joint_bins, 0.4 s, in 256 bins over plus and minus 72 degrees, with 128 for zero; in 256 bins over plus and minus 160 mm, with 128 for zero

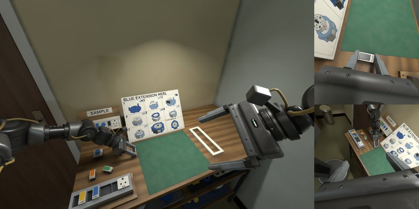R joints 104 44 -53 141 -67 16 -80, 378 -86 384, 21 73 -66, 91 10 40, 110. L joints 86 47 -112 93 -25 11 -109, 599 215 34, 26 -63 -73, -92 -39 0, 44. Torso joints 750. Base. Camera 140 12 613, 86 12 -49, 14 -99 0

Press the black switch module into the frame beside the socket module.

128 128 128 128 128 128 128 255 131 129 129 131 126 128 130 76 128 128 128 128
